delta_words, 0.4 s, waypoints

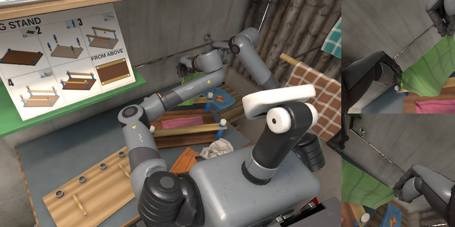R 253 595 974, -11 98 14, -60 -18 78, 0, tips 15 38 122, 24 49 124, 6 50 124, -13 48 121. L 110 596 841, -13 97 21, 51 24 -83, 0, tips 17 -47 123, 25 -59 124, 6 -54 125, -13 -51 121. Base. Camera 1730, 5 71 70, 100 -7 0

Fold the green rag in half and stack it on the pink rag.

R right 0 tipaway 0t506527488i499483492m500492496r500500500 L near 1 tipaway 0 open 1t504474486i498514495m500510496r500500500 B500500499
